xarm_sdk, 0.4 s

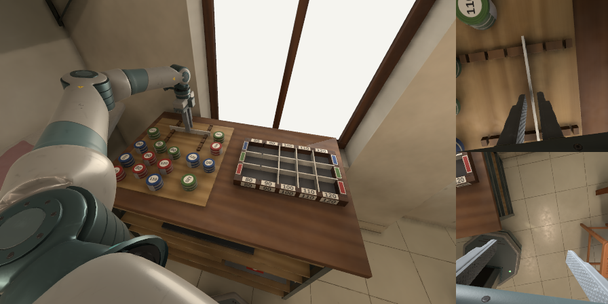R 473 -338 284, 0 0 -100, 0 -100 0, 128. L 617 635 47, 0 0 -100, 93 36 0, 20. Base. Head 35 43. Camera 122 48 577, 59 41 -69, 57 -82 0
right.set_servo_cartesian([473.2, -337.7, 283.6, -180.0, 0.1, 0.0])
right.set_gripper_position(850)
left.set_servo_cartesian([617.2, 634.7, 46.8, -179.9, 0.3, 111.2])
left.set_gripper_position(134)
base.move(0.0, 0.0, 0.0)
head.move(34.8, 43.5)

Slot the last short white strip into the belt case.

right.set_servo_cartesian([473.3, -338.0, 283.5, -179.9, 0.0, 0.0])
left.set_servo_cartesian([617.4, 635.2, 29.3, -180.0, 0.3, 111.2])
base.move(0.1, 0.0, 0.0)
